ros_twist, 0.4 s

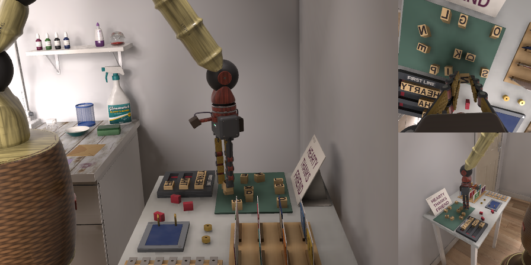R 601 -114 72, 0 0 -100, -6 -100 0, 26. Base. Camera 178 -1300 550, 27 92 -27, 95 -30 -6

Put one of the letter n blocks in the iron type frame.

twist: {linear: {x: -0.069, y: 0.162, z: 0.029}, angular: {x: -0.04, y: -0.06, z: 1.16}}
gripper: {position: 0.024}
cmd_vel: {linear: {x: 0.000, y: 0.000}, angular: {z: 0.000}}
